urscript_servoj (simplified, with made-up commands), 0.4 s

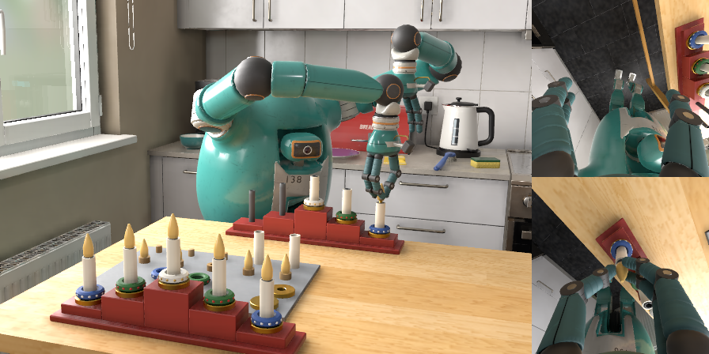R joints 113 44 -88 88 -70 84 -26, 481 -57 135, -1 0 -100, 1 -100 0, 7, tips 0 -13 145, 12 10 146, -12 11 147. L joints 111 69 -62 117 -62 101 -1, 349 155 251, 1 0 -100, 19 -98 0, 126, tips 0 75 145, 12 -74 147, -12 -74 147. Torso joints 475. Base. Camera 1485 -1167 467, -78 60 -20, 61 79 1
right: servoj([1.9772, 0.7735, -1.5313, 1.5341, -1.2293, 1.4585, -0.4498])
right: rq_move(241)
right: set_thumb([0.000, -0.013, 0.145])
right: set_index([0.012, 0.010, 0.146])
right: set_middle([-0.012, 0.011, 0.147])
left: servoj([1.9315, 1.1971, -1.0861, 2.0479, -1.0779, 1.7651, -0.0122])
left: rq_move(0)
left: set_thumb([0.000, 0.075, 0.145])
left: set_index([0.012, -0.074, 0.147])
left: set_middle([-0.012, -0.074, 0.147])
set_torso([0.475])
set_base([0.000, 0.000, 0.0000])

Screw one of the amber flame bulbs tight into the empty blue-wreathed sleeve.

right: servoj([2.0404, 0.7735, -1.6358, 1.5310, -1.1620, 1.3901, 0.4673])
right: rq_move(255)
right: set_thumb([0.000, -0.004, 0.142])
right: set_index([0.012, 0.005, 0.144])
right: set_middle([-0.012, 0.004, 0.144])
left: servoj([1.9310, 1.1968, -1.0863, 2.0469, -1.0784, 1.7653, -0.0130])
set_base([0.000, 0.000, -0.0001])
